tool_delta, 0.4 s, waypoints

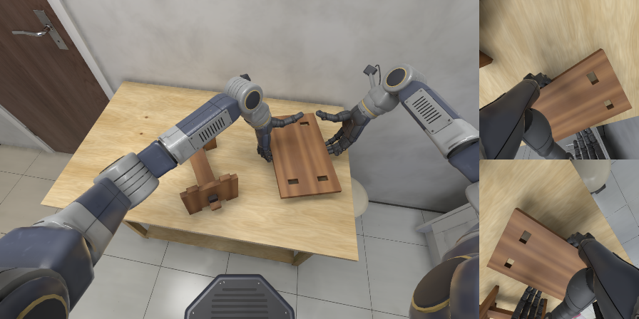R 238 543 449, -91 41 -5, 41 91 2, 96, tips 15 -36 107, 21 131 106, 4 134 106, -12 132 104, -30 124 85. L 142 544 439, 89 42 17, 41 -91 8, 96, tips 15 36 106, 21 -132 106, 4 -135 106, -13 -132 103, -30 -123 86. Base. Head 0 57. Camera 689, 0 84 54, 100 0 0

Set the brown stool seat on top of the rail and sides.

R493425521503493496500t500501499i500495504m499488506r500496503l500502499 L497537437497506497500t500500500i500505504m500511505r500503503l499498498 B500500500
